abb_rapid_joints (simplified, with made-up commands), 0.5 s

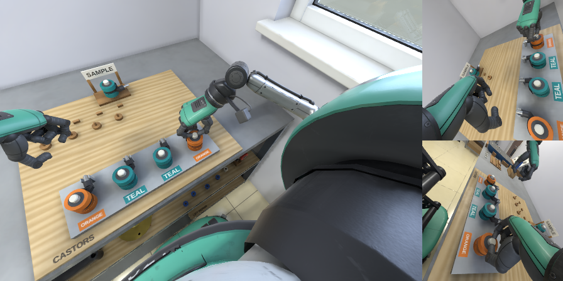R joints 3 56 -5 128 79 -73 -38, 367 -195 74, 1 1 -100, 33 94 1, 5, tips 18 32 106, 18 60 108, 7 45 63, -10 43 56, -22 42 51. L joints 52 54 -45 123 69 -71 6, 447 109 155, 0 0 -100, -64 77 0, 15, tips 17 -25 106, 17 -68 107, 6 -43 74, -10 -40 66, -21 -39 60. Torso joints 240. Base. Camera 116 -44 498, 41 -37 -84, -57 -82 7
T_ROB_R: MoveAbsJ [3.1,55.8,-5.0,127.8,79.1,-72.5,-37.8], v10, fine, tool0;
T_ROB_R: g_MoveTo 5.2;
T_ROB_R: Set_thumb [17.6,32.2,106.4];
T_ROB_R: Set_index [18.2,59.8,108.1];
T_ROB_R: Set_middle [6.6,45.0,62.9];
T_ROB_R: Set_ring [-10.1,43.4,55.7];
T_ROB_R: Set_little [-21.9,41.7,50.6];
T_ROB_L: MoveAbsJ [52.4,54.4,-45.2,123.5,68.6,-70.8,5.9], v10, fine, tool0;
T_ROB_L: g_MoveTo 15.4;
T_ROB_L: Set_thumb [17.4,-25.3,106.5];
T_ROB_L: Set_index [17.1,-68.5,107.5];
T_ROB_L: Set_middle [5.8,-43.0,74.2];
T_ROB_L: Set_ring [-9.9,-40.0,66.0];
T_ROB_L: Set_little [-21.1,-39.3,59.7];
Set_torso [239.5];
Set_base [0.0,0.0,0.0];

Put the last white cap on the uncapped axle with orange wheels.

T_ROB_R: MoveAbsJ [3.4,56.1,-4.7,128.1,79.6,-72.9,-37.3], v10, fine, tool0;
T_ROB_R: g_MoveTo 9.8;
T_ROB_R: Set_thumb [18.0,28.5,107.6];
T_ROB_R: Set_index [18.0,62.9,108.0];
T_ROB_R: Set_middle [6.6,45.0,62.8];
T_ROB_R: Set_ring [-10.2,43.6,55.6];
T_ROB_R: Set_little [-21.5,41.7,50.5];
T_ROB_L: g_MoveTo 15.9;
T_ROB_L: Set_index [17.1,-68.8,108.2];
T_ROB_L: Set_middle [5.8,-43.2,74.0];
T_ROB_L: Set_ring [-9.9,-40.0,66.1];
T_ROB_L: Set_little [-21.7,-39.3,59.1];
Set_base [0.0,0.1,0.0];
